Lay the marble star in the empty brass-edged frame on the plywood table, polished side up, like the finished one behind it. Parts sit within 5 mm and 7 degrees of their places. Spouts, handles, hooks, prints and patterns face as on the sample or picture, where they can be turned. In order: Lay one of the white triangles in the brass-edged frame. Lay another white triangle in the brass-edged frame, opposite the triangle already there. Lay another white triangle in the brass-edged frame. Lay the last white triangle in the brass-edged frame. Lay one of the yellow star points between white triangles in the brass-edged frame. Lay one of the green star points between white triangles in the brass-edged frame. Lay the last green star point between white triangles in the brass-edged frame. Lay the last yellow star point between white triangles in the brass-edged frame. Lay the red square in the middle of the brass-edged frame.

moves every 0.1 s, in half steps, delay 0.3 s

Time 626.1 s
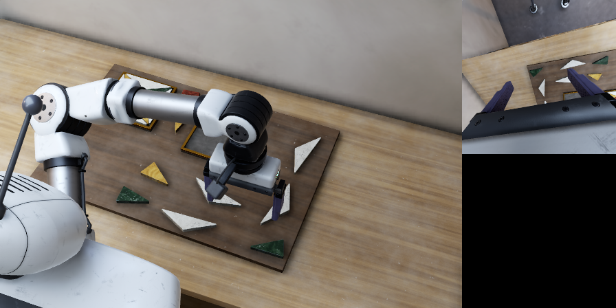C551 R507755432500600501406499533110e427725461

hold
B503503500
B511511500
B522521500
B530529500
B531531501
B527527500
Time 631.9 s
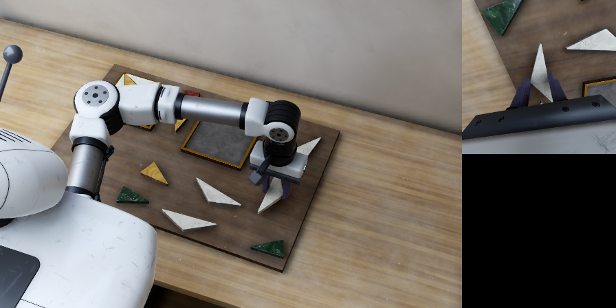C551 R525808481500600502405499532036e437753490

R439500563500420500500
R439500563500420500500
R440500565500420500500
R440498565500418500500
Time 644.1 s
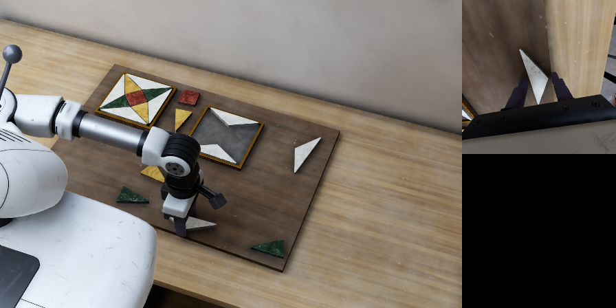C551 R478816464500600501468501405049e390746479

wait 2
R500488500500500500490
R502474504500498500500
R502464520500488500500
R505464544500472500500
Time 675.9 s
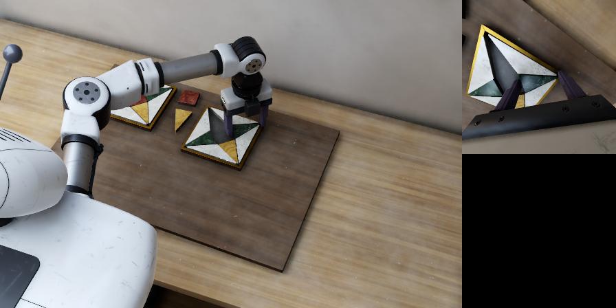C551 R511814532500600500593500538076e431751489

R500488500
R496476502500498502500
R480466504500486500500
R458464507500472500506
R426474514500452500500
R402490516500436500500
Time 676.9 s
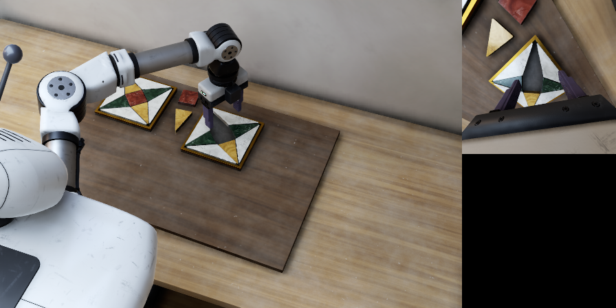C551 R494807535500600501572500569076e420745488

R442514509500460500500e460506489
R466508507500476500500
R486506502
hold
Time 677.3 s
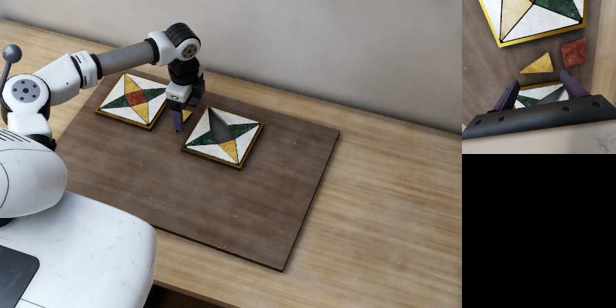C551 R473810538500600501532499595082e403743484

hold
hold
hold
R500508500
R500514500
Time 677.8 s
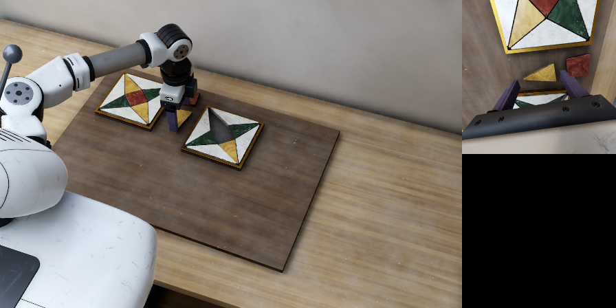C551 R470811539500600501526499597082e400744483

R500520500
R500520500500500500481
R500514500
R500508500
R500502500
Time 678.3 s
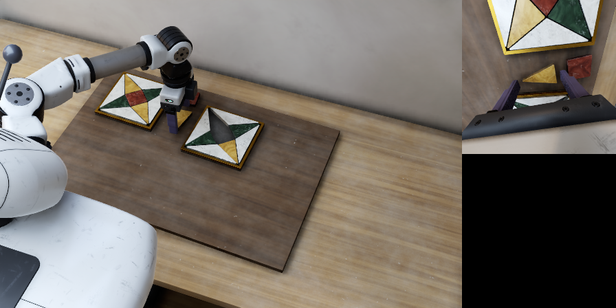C551 R470814539500600501526499597082e400745483

hold
hold
hold
R500500500500500500492
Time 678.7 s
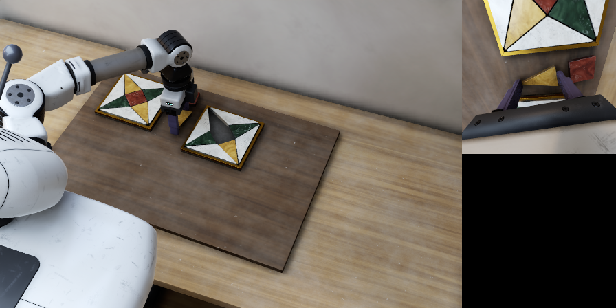C551 R470816539500600501526499597069e400746483

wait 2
R500486500
R500474500500502500500
R504464500500512500500
R508464500500526500500
R514470500500544500500
R518482500500558500500
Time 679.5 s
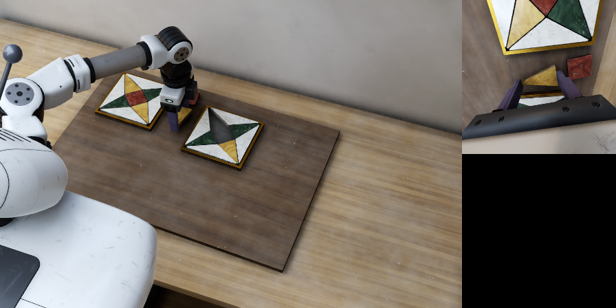C551 R470812539500600501527499596069e400745483

R520494500500570502500
R522498501500574500500
R524500501500578500500
R522500499500578500500
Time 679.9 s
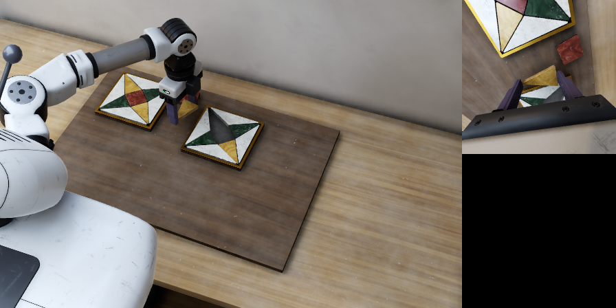C551 R473807539500600500557500582069e402744483

R522500499500578500500
R522500501500578498500
R522500501500578498500
R522500499502578500500
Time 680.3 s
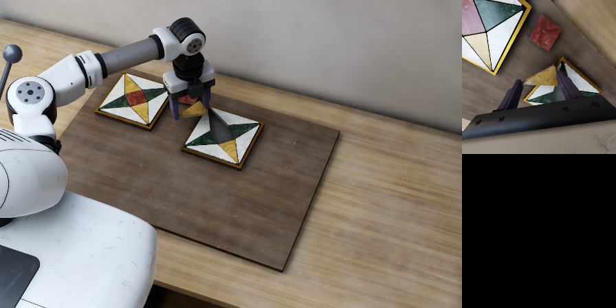C551 R478807539499600500591501540069e406746485

R524500499502578500500
R524500501500578500500
R522500501500578500500
R524500499500578500500
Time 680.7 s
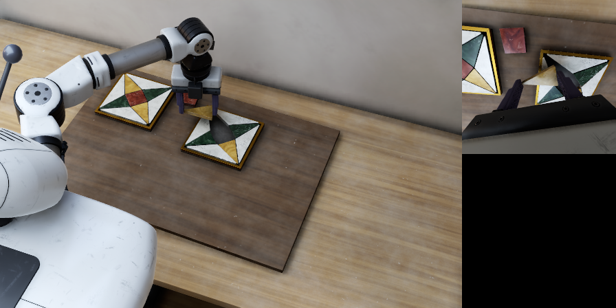C551 R482807539499600501599501486069e409748486

R522500499500578500500
R522502499500576500500
R518506500500566500500
R516510500500554500500
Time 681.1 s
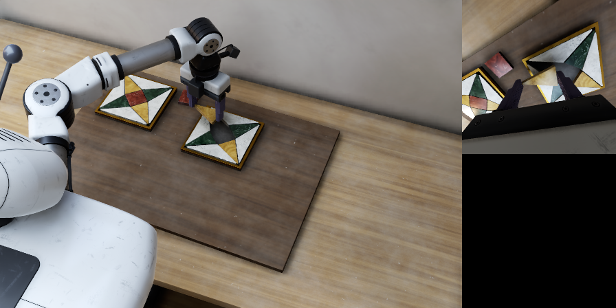C551 R487807539499600500577501437069e413750488

R512512502500536500500
R506510502500520500500
R502506500500508498500
hold
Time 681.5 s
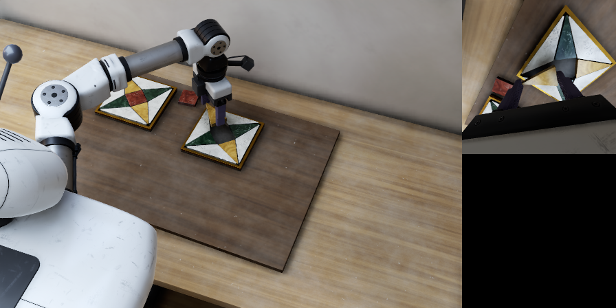C551 R491809539499600500543500410069e416752489

R500500500500500500500
hold
hold
hold
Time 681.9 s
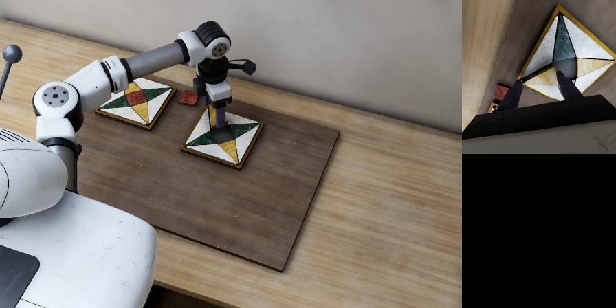C551 R491810539500600500538500407069e417753489

hold
R500504500
R500510502500500502500
R500512504
R500512506
R498510506
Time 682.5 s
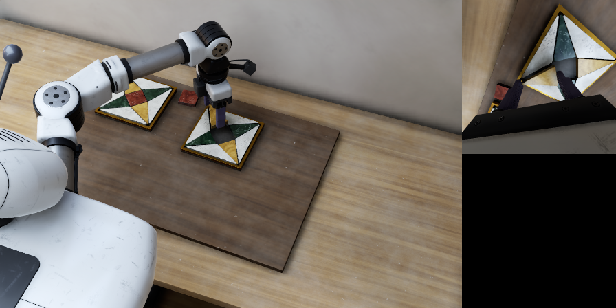C551 R491810539499600500538500407069e417753489

R498510504
R498508502
R500506500502500500510
R500504500500500500507
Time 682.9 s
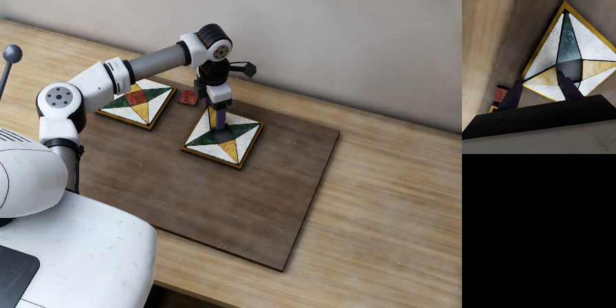C551 R491813540499600500538501407069e418754489

hold
R500502500
hold
hold
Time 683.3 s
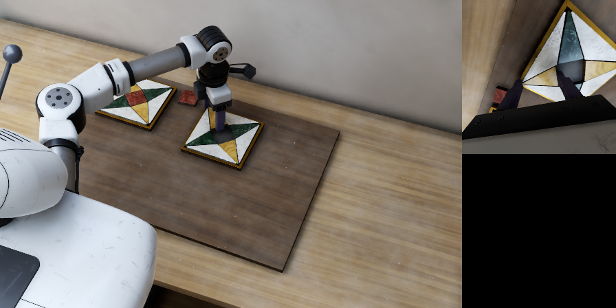C551 R491814541498600500538501407069e418755489

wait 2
R500488500
R498476502500502500500
R488466514500514500500
R475466529500530500480
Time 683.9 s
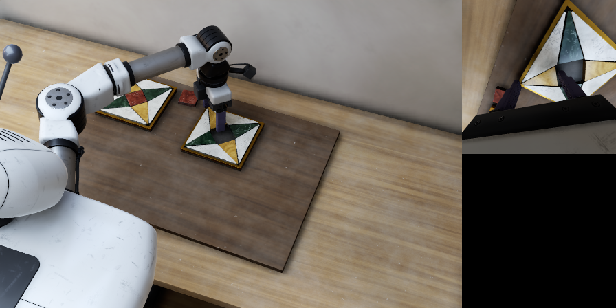C551 R491814540498600500538501407076e418755489

R457484551500550500500
R444504565500566500500
R442518567500566500500
R449518557500558500500
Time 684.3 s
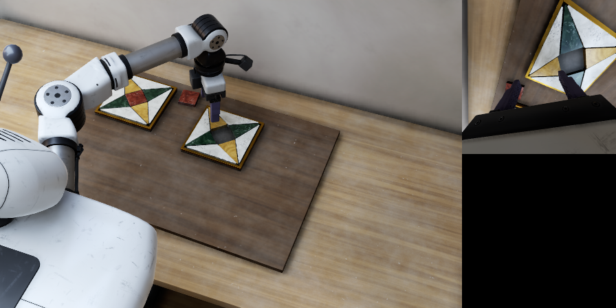C551 R488808544499600500524501403075e418753489

R465512539502542500500
R481508522502526500500
R492506510
hold
